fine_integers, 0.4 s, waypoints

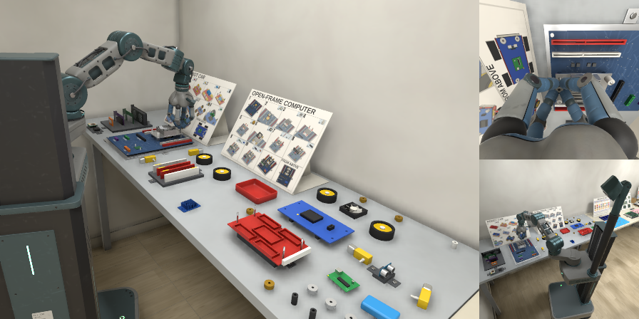R 524 -457 77, 11 4 -99, 41 91 8, 8, tips 0 -13 157, 14 0 157, 0 14 157, -13 0 157. Base. Camera -1012 -257 558, 88 -28 -39, -28 -96 5
52362,-45729,7717,6471,29755,899,787,0,-1287,15661,1354,0,15673,0,1400,15663,-1323,0,15741,0,0,0

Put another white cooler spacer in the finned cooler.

52368,-45725,6228,6470,29757,900,0,0,-410,15185,-142,-100,14797,100,101,14962,176,-100,14939,0,0,-4
